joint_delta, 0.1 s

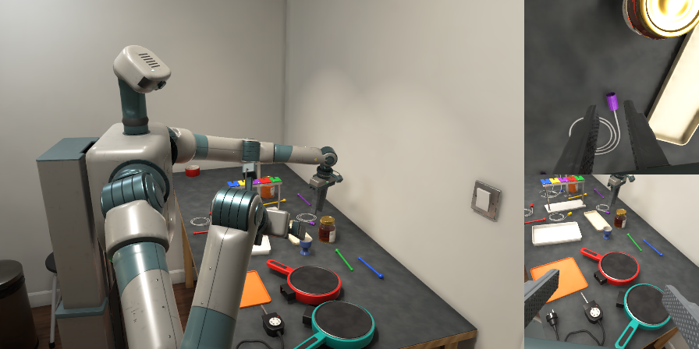R joints 17 54 32 144 -64 90 -2, 369 -263 419, 34 77 -54, 91 -42 -2, 128. L joints 68 43 -67 49 -114 92 -48, 702 546 85, -10 13 -99, -80 -60 0, 32. Torso joints 776. Base. Camera 241 -1071 836, 12 93 -33, 99 -13 0

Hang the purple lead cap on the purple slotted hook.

R500500501500501500500500 L496496497493498494495500 B500500500
